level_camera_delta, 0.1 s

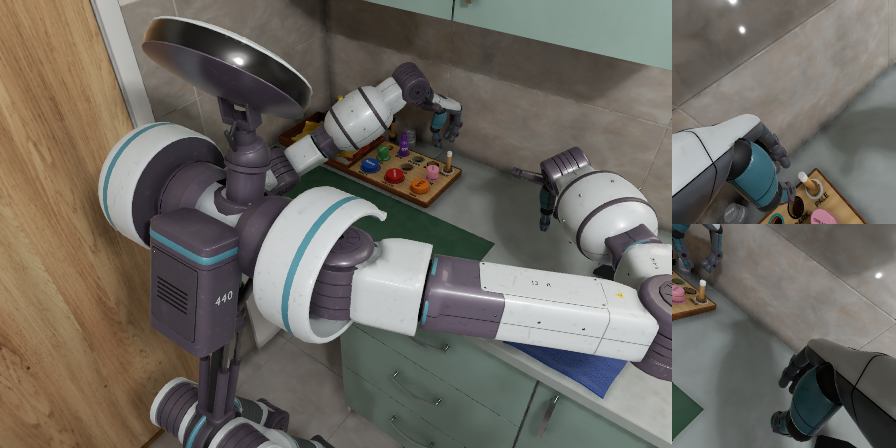R 494 891 1010, 0 100 0, 52 0 85, 40, tips 21 28 153, 30 88 154, 6 88 155. L 287 873 1362, 6 100 1, -80 5 -60, 24, tips 22 -36 153, 30 -80 155, 5 -81 154. Base. Camera 1004, -3 66 75, 100 5 0

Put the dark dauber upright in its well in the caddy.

R500500500500500500501t500500500i500500500m500500500 L482498518499483500499t499500499i500500500m500499500 B500500500
